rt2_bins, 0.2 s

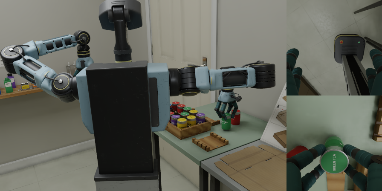R 379 -456 78, 0 0 -100, -50 87 0, 27, tips 19 -21 130, 19 22 130, -19 22 130, -19 -22 130. L 346 221 293, 0 0 -100, 0 -100 0, 112, tips 19 66 131, 19 -66 131, -19 -66 131, -19 66 131. Base. Camera -956 -129 649, 95 6 -31, 4 -100 -7

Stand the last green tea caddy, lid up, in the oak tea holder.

0 132 141 158 128 128 128 227 128 127 128 128 129 128 128 129 128 128 127 128 128 128 128 128 128 128 0 128 128 128 128 128 128 128 128 128 128 128 128 128 128 128
